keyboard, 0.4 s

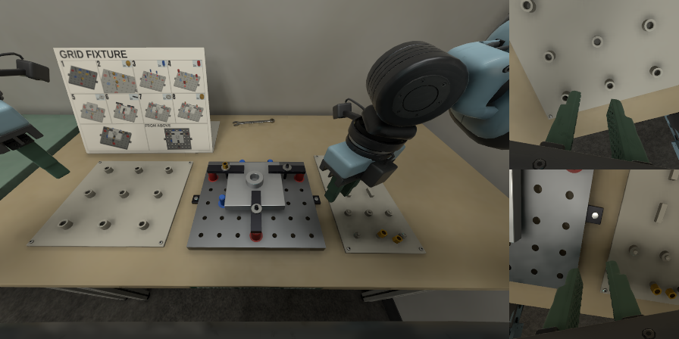R 168 285 195, 0 100 -1, 92 1 40, 26. L -366 225 210, 1 100 0, 86 -1 -50, 29. Base. Head 0 48. Camera 384, 0 74 67, 100 0 0

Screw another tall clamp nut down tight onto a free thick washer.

R> d86 f3 s37 q25
